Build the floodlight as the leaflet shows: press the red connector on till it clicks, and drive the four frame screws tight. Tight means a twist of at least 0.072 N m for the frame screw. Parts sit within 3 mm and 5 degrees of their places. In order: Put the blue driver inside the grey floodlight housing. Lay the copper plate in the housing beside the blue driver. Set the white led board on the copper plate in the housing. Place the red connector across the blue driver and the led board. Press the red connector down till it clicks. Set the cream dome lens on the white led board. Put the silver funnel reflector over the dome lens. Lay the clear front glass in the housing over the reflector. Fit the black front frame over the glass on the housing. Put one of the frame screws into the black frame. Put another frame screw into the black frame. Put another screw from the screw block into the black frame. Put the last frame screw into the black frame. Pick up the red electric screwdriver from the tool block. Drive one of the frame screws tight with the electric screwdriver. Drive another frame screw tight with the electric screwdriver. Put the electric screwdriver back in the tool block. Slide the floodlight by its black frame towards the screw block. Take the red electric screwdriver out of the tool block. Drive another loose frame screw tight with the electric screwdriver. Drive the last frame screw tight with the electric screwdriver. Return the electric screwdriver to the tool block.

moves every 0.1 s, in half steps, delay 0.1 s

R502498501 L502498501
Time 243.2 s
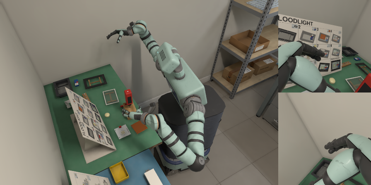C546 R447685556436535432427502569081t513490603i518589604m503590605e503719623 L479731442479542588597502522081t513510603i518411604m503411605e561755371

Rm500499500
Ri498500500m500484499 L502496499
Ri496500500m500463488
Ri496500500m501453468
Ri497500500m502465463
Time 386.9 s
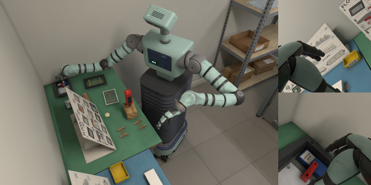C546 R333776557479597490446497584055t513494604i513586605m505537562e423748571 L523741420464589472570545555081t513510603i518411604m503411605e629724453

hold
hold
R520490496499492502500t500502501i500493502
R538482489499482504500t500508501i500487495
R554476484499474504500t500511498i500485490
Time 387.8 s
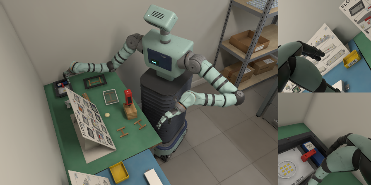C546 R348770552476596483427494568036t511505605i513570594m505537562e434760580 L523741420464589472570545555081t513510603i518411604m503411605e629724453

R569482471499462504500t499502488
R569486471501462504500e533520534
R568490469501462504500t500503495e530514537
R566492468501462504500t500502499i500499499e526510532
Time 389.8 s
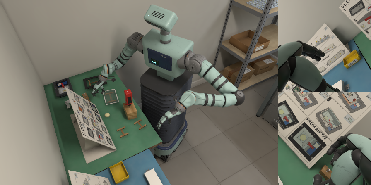C546 R415772510495597477426481436029t513511590i513568591m505537562e448766601 L523741420464589472570545555081t513510603i518411604m503411605e629724453

R535514448511464501500
R530514445511464501500
R527516442513464500500
R525518443515464500500
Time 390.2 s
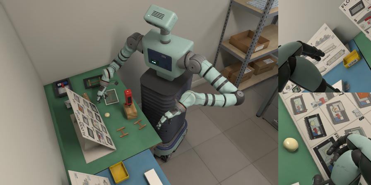C546 R423776498499599485447487416029t513511590i513568591m505537562e441764593 L523741420464589472570545555081t513510603i518411604m503411605e629724453

R523516443515464500500
R521516446513468500500
R519518451511472501500
R513524467507480502500
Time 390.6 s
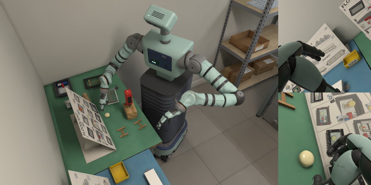C546 R428782484501600498473498404029t513511590i513568591m505537562e434761577 L523741420464589472570545555081t513510603i518411604m503411605e629724453

R508528485502490501500
R503518497500496500500
hold
hold
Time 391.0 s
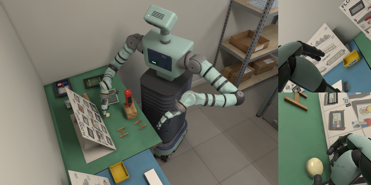C546 R430787481500600501480500402029t513511590i513568591m505537562e435761575 L523741420464589472570545555081t513510603i518411604m503411605e629724453

hold
hold
R498512501
R496524499
R496522499
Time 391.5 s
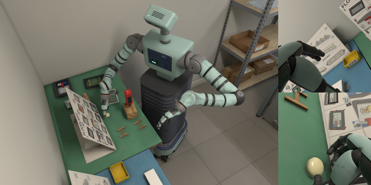C546 R429788481500600500480500402029t513511590i513568591m505537562e435761575 L523741420464589472570545555081t513510603i518411604m503411605e629724453

R498516501
R501514502
R501512502
R501506502
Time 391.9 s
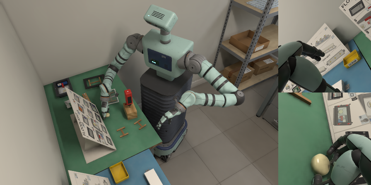C546 R429793481500600500480500402029t513511590i513568591m505537562e437762575 L523741420464589472570545555081t513510603i518411604m503411605e629724453

hold
hold
Rt501505500i500495500
hold
hold
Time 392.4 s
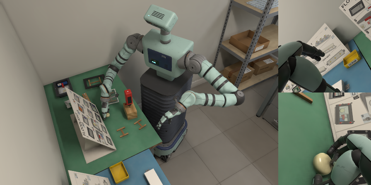C546 R429794481500600500480500402028t513511590i513568591m505537562e437763576 L524741420464589472570545555081t513510603i518411604m503411605e629724453

Rt501503500i501496501
Ri500496501
Ri500496501
Rt499498500i500499500
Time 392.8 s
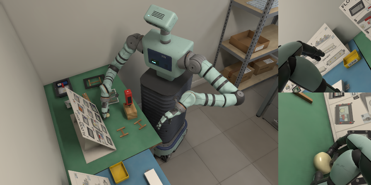C546 R429794480500600500480500402021t514516591i514563591m505537562e437763576 L523741420464589472570545555081t513510603i518411604m503411605e629724453

R499498504t499500499i500498499m500500499
Rt500503499i501496499m500500497
hold
R501498502t501504499i501495499m500500497
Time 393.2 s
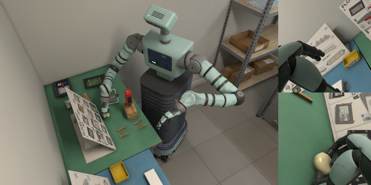C546 R429794481500600500480500402020t513516590i514561591m505537560e437763576 L523741420464589472570545555081t513510603i518411604m503411605e629724453

Rm500500497
R501500502t500504499
Rt500504500m500500497
R501502502
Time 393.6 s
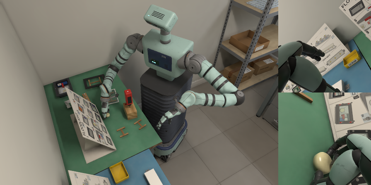C546 R429794481500600500480500402019t514517590i514561591m505537557e437763576 L523741420464589472570545555081t513510603i518411604m503411605e629724453

R501500502m500500498
Rm500500498
hold
Rm500501498
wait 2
R500490500
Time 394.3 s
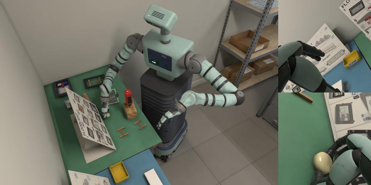C546 R429794481500600500480500402020t514517590i514561591m505538553e437763576 L524741420464589472570545555081t513510603i518411604m503411605e629724453

R500480500
R499462502t500503499
R498450509498504499500t500501499i500497500m500500501
R493454531494516500500m500499502
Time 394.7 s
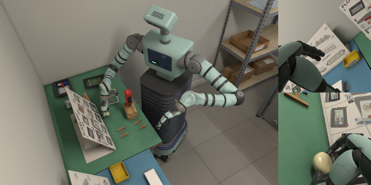C546 R429788481500600500480500402020t514517591i514561591m505538553e435761575 L523741420464589472570545555081t513510603i518411604m503411605e629724453

R485462555491526498500m500499503
R480468566489532499500
R478474567489536499500t500502500i501496499
R476476566489536499500i501495498
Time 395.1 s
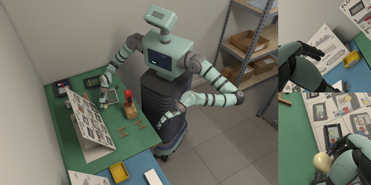C546 R425780492500600492460493409019t514517590i514561592m505537556e436762585 L523741420464589472570545555081t513510603i518411604m503411605e629724453

R471478565491536498500t500503499m500500499
R466480562492538500500
R459482560492538500500t500504499i501495499m500501498
R452484556494538500500
